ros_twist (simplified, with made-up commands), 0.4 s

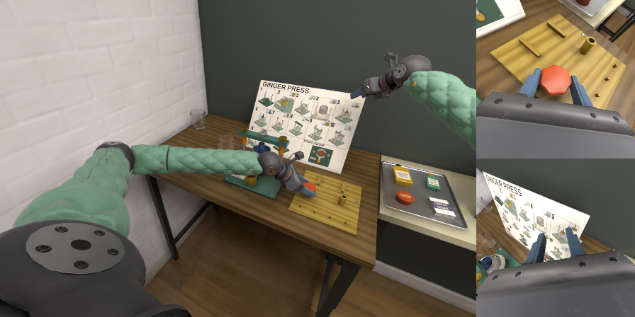R 1058 249 319, 47 65 -60, 81 -58 1, 39. L 778 261 25, 56 -57 -61, -71 -70 0, 56. Base. Head 41 35. Camera 132 64 610, 61 53 -58, 65 -76 0

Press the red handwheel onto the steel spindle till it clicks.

right_twist: {linear: {x: 0.000, y: 0.000, z: 0.000}, angular: {x: 0.00, y: 0.00, z: 0.00}}
right_gripper: {position: 0.039}
left_twist: {linear: {x: 0.001, y: -0.002, z: 0.023}, angular: {x: 0.00, y: 0.00, z: 0.00}}
left_gripper: {position: 0.042}
cmd_vel: {linear: {x: 0.000, y: 0.000}, angular: {z: 0.000}}
head: {pan: 0.00, tilt: 0.00}
